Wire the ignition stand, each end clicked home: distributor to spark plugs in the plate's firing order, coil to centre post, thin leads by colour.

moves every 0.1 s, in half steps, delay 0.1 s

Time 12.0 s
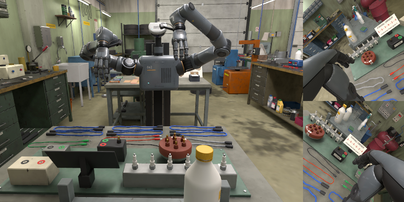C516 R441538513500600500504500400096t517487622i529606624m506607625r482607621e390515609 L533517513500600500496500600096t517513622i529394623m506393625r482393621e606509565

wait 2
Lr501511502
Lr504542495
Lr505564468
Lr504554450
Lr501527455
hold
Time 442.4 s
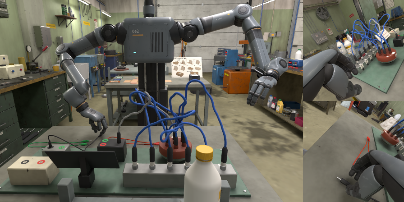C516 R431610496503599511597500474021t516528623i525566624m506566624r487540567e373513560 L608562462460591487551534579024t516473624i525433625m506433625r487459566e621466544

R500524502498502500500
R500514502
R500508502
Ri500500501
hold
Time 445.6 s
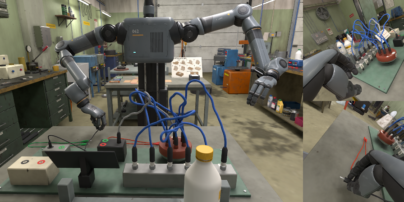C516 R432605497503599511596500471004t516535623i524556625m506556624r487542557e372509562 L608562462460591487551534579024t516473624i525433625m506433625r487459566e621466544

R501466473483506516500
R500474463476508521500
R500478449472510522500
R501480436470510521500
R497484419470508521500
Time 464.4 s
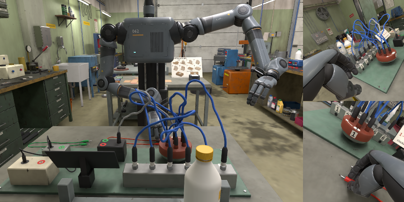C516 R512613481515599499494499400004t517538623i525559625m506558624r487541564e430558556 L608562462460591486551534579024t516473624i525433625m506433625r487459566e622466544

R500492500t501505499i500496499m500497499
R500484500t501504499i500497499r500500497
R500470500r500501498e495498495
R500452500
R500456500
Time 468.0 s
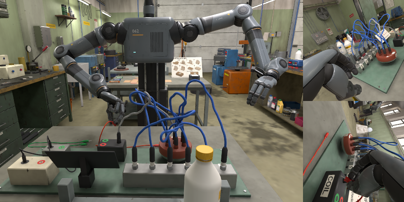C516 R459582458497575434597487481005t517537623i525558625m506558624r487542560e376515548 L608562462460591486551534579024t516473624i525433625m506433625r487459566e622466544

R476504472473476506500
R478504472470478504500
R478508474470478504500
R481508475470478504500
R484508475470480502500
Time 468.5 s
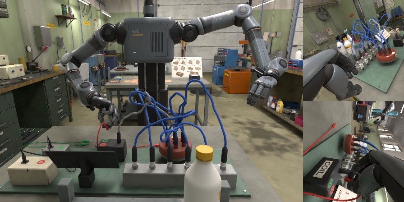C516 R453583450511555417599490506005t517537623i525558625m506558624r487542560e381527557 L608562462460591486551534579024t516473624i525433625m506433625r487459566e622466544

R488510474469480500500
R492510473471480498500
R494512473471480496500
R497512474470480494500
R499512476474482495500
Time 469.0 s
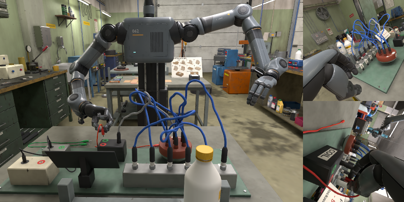C516 R451584443528530409596494528005t517537623i525558625m506558624r487542560e391539557 L608562462460591486551534579024t516473624i525433625m506433625r487459566e622466544

R503512475483488497500
R504508481491494498500
hold
hold
hold
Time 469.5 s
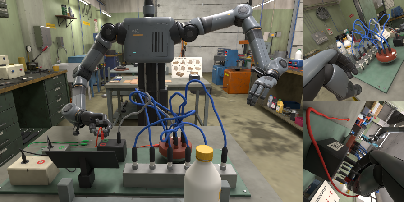C516 R452586438538515409592496538005t517537623i525558625m506558624r487542560e397543550 L608562461460591487551534579024t516473624i525433625m506433625r487459566e622466544

hold
hold
R498510502501500504500
R495516505501498506500
R495516505
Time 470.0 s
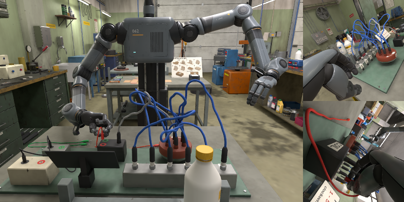C516 R452587438538516409592497538005t517537623i525558625m506558624r487542560e397543550 L608562462460591487551534579024t516473624i525433625m506433625r487459566e622466544

R498512502
R500514500
R500514500
hold
R500506500
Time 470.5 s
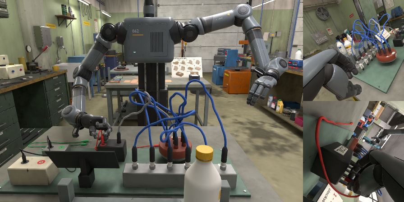C516 R451591439539517409592498539005t517537623i525559625m506558624r487542560e398543550 L608562462460591486551534579024t516473624i525433625m506433625r487459566e622466544

Rt502505499m500497498
Rr500500501
hold
hold
R498508500502500502500r500500501
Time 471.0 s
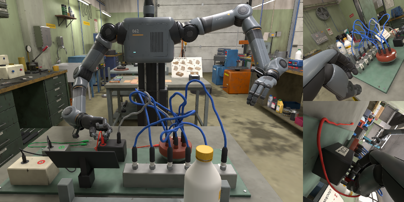C516 R451591439538517409592498539005t517536624i525559625m506557623r487542560e398544550 L608562462460591486551534579024t516473624i525433625m506433625r487459566e622467544

R498514500r500499502
R498520500
R498524502502502500500m500498500
R496520501504502501500t502506498r500500501
R496512499m500497499
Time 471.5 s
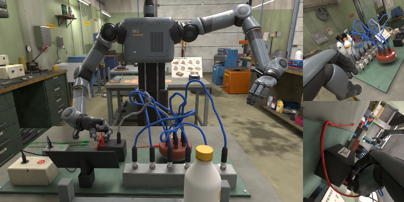C516 R451594439538517409592498539005t516536624i524558624m506558623r487541562e399544549 L608562462460591486551534579024t516473624i525433625m506433625r487459566e622466544

hold
hold
R498504498500500500500
R499500496498500500500
hold
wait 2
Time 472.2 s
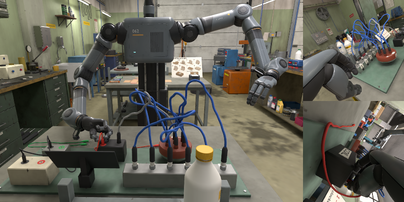C516 R451594439538517409592498539004t517537623i524557624m506558624r487541563e399544549 L608562462460591486551534579024t516473624i525433625m506433625r487459566e622466544

Rt501502499i500499499m500498499
Rt499500500i500500501m500499500
Rt500499500i500501500m500501500
Rt500498500i500502500m500502500
Rt500498500i500503500m500503500
R500500498t500497500i500504500m500503500
Rt500494500i501507500m500507500r500500501
Rt500494500i501508500r500500503
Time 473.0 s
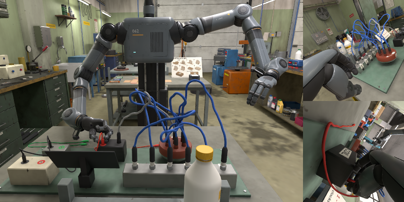C516 R451594439538518409592498538010t517534623i525560624m506562624r487541563e399544549 L608562462460591486551534579024t516473624i525433625m506433625r487459566e622466544

Ri501508501m500504501
Ri501507501m500500501
Rr500500501
hold
R502496500508500498500
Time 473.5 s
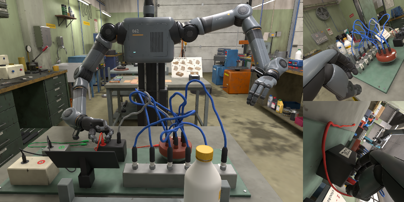C516 R451594439538518409592498538021t517529623i525568624m506566625r487541566e399544549 L608562462460591486551534579024t516473624i525433625m506433625r487459566e622466544

R505486497520502496500
R507476494527506494500i500500501
R505472493531506493500i500497500
R503480495523504495500i500496500
R502490498512502498500
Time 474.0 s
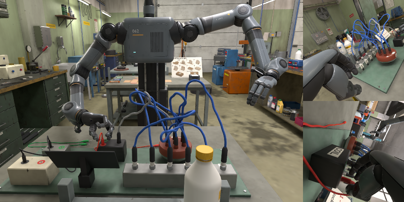C516 R452590438536535413593487534022t517528623i525568625m506566625r487541566e394540548 L608562462460591486551534579024t516473624i525433625m506433625r487459566e622466544

hold
hold
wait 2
R496494511t500499500
R491488524
R484476542
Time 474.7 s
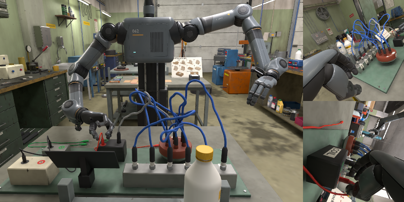C516 R452589439536537414593485533021t517528623i525566625m506566625r487541566e392539548 L608562462460591487551534579024t516473624i525433625m506433625r487459566e622466544

R479464555500498500500
R476460562
R477464558
R487478535
R496492511
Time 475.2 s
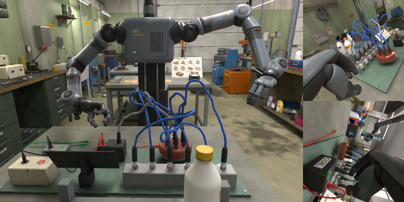C516 R447580453536538415593485533022t516528623i525566625m506566625r487541566e384532562 L608562462460591486551534579024t516473624i525433625m506433625r487459566e622467544

hold
hold
R500490512504504501500i500499500
R503478526508510500500
R510480529515518501500
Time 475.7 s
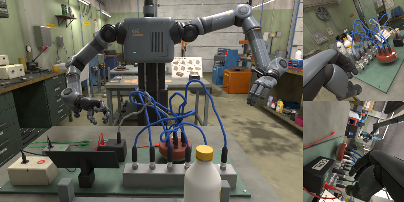C516 R446579455535539415594485532022t516528623i525566625m506566625r487541566e383530564 L608562461460591487551534579024t516473624i525433625m506433625r487459566e622466544

R517488523520524500500
R524492519522528499500i500501500
R532496516524528499500
R538502515524528497500
R544504515522528496500
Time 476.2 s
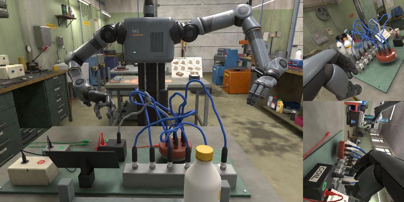C516 R451576461516554418598482507021t516528623i525566625m506566625r487541566e379524570 L608562462460591486551534579024t516473624i525433625m506433625r487459566e622466544

R550508516522528496500
R556510513523528493500
R558514512523528493500
R560518512523526493500
R558518512521526494500
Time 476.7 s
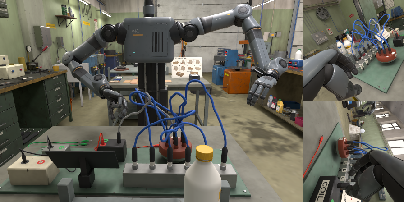C516 R464578465499571429595478477022t516528623i525566625m506566625r487541566e380525562 L608562462460591486551534579024t516473624i525433625m506433625r487459566e622466544

R555516511521528494500
R553516509523528491500
R553518509522528489500
R551518508520528490500
R547518509521528492500
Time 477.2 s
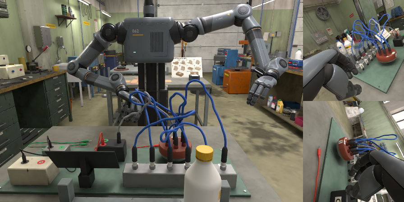C516 R479584468489584447584479449022t516528623i525566625m506566625r487541566e390537555 L608562462460591486551534579024t516473624i525433625m506433625r487459566e622466544

R544516507520528490500
R542516506520528488500
R540518506520528488500
R538516506520528488500
R534516505519528486500
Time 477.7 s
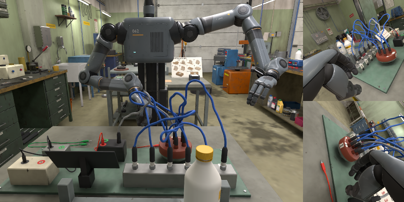C516 R491589471486594468565484426022t516528623i525566625m506566625r487541566e406549553 L608562462460591486551534579024t516473624i525433625m506433625r487459566e622466544

R529518502519528486500
R527520503518526486500
R525522503517526484500
R521524502517528482500
R519526502515528483500
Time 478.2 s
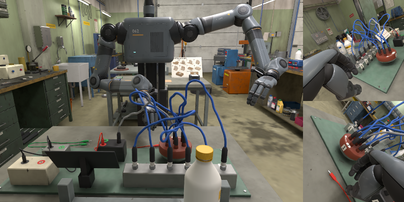C516 R499594472494599488542491410022t516528623i525566625m506566625r487541566e421556555 L608562462460591486551534579024t516473624i525433625m506433625r487459566e622466544

R515530503515526483500
R511532502512526481500
R508530500509520484500
R504526501506512491500
R502516500
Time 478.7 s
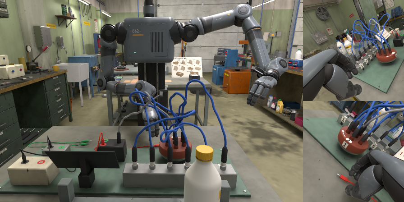C516 R504602473509600500519499402022t516528623i525566625m506566625r487541566e430558560 L608562462460591486551534579024t516473624i525433625m506433625r487459566e622466544

R500506500
R498500500500500500500e493500495
hold
hold
R504518481500500498500
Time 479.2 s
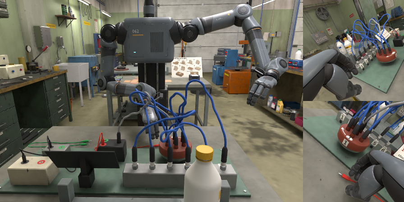C516 R504604473511599502517500401022t516528623i525566625m506566625r487541566e430558559 L608562462460591486551534579024t516473624i525433625m506433625r487459566e622466544

R509536463499498494500
R508540472
R506534491
R502522500500500500500
R500514502
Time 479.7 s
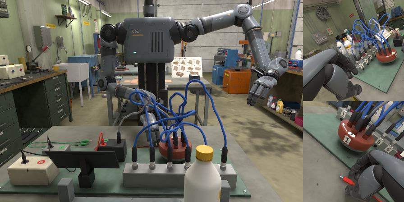C516 R506611468513599502518499402022t516528623i525566625m506566625r487541566e432558556 L608562461460591487551534579024t516473624i525433625m506433625r487459566e622466544

hold
hold
hold
R502508498t500502501i500497500m500498501e494498491
R501508496t500504501i499494500m500496501e490498482
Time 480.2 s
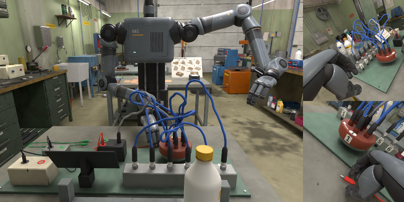C516 R506612468513599501518498402021t516528623i525566625m506565624r487541566e432558556 L608562462460591486551534579024t516473624i525433625m506433625r487459566e622466544

R502508498t500505500m500497501e493498485
R502508498t500507500i499494500m500496501
Rt500507499i499494499m500495500
Ri499494500m500496500
Ri499494500
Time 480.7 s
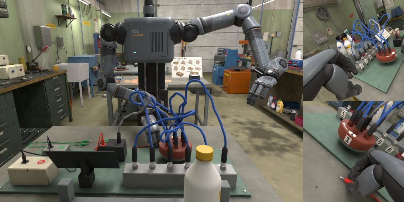C516 R506612466513599501518498402007t516534624i525558625m506557624r487541566e431558553 L608562462460591486551534579024t516473624i525433625m506433625r487459566e622466544

Rt501504499i500499500
Rt501509497i500497498m500498499r500500498
Rt502514496i500495497m500495498r500500497
R498504502i500494497m500495497
R498502502i499493497m500494497r500500497
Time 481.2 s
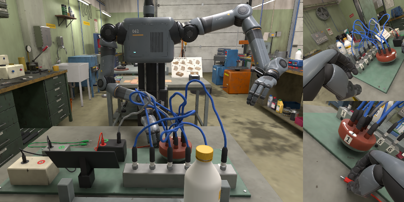C516 R507613466513599501518499402004t517536623i524557625m506556624r487541565e431558553 L608562462460591486551534579024t516473624i525433625m506433625r487459566e622466544

R498498502r500500497
R498494502
R500488500t501510497i500494498m500496498r500500497
R500480500t501506498i500496499m500498499
R500462500
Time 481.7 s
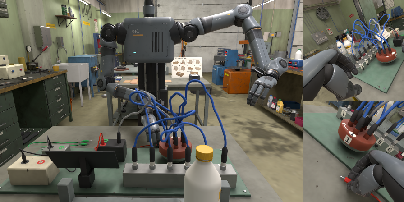C516 R506611467513599502518499402003t517537624i524557624m506556624r487541560e431558553 L608562462460591487551534579024t516473624i525433625m506433625r487459566e622466544

R500452502m500497499r500501501
R500464500
hold
hold
hold
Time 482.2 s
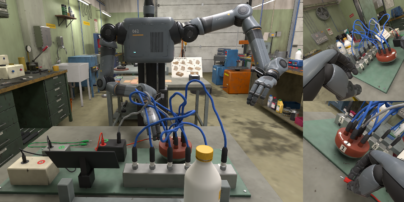C516 R506603467513599502518499402004t516536624i524557625m506556624r487542560e430557553 L608562462460591486551534579024t516473624i525433625m506433625r487459566e622466544

R496480501499496504500
R488460502498492509500
R480452504495488517500
R472454504493484526500
R464454503492480528500
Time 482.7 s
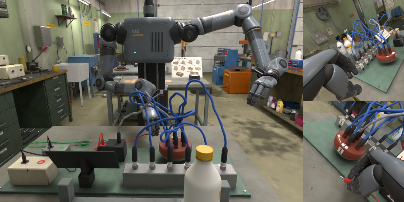C516 R504597467506600500523499403004t516536624i524557625m506556624r487542560e428557552 L608562462460591487551534579024t516473624i525433625m506433625r487459566e622466544

R454454505489478527500
R446452507487478525500e445482489
R438452507486478523500
R430452506486478523500
R426450507484478522500
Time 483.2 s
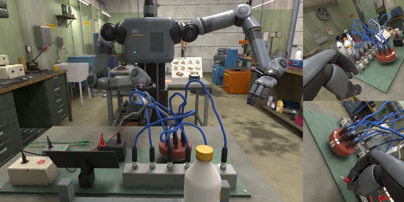C516 R490584468483598487542496409004t516536624i524557625m506556624r487542560e416553548 L608562462460591487551534579024t516473624i525433625m506433625r487459566e622466544

R424454506484476522500
R424460499484476520500
R425466493481476518500
R426470487481476518500e423438520
R425476483481476518500e427430521
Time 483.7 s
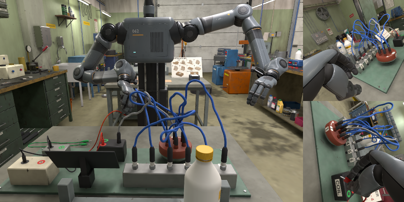C516 R469572468470590467562492422004t516536624i524557625m506556624r487542560e395542553 L608562462460591486551534579024t516473624i525433625m506433625r487459566e622467544

R426482477481476516500e434428524
R426488470481476514500
R427494464479474515500
R427500456479474515500
R426504450478476513500
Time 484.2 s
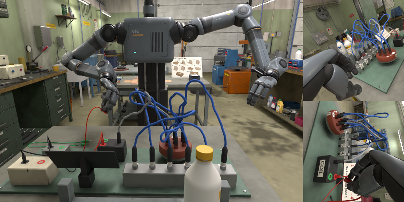C516 R449568460468576444580490440004t516536624i524557625m506556624r487542560e379523560 L608562462460591486551534579024t516473624i525433625m506433625r487459566e622466544

R425510444478476513500
R423516436478474511500
R426522432480476510500
R430528429481478508500
R433530426481478508500
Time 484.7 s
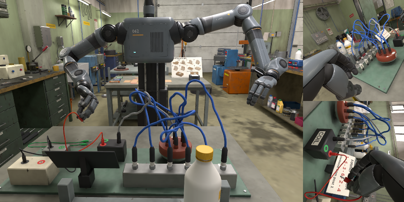C516 R429571444475560424592490462004t516536624i524557625m506556624r487542560e376519562 L608562462460591486551534579024t516473624i525433625m506433625r487459566e622466544

R435532426479478508500
R437534425479478506500
R439536425479478506500
R445540424479478506500
R454542426479478506500
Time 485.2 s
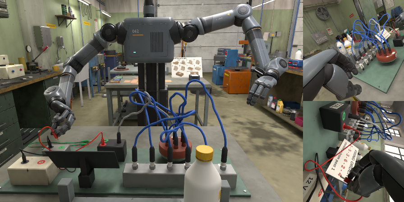C516 R412580423490543410598492485004t517536624i524557625m506556624r487542560e385532551 L608562462460591486551534579024t516473624i525433625m506433625r487459566e622466544

R469538439482484504500
R483530457490490502500
R492518479
hold
hold
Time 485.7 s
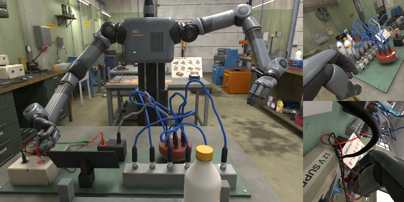C516 R406588408502530405600493500004t517536624i524557625m506556624r487542560e397536530 L608562461460591487551534579024t516473624i525433625m506433625r487459566e622466544

R498500500500500500500
hold
hold
R499512504498500502500
R497520507
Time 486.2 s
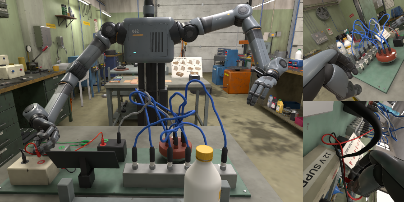C516 R406588408502530405600493500004t517536624i524557625m506556624r487542560e397536530 L608562461460591487551534579024t516473624i525433625m506433625r487459566e622466544

R499518504
R500512500
R500514500
R500512500
R500508502
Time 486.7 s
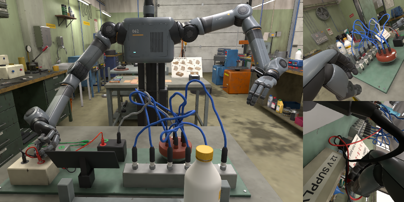C516 R405592409502530404600494500004t516536624i524557625m506556624r487542560e400537529 L608562462460591486551534579024t516473624i525433625m506433625r487459566e622466544

hold
hold
hold
R499504504
R498504511
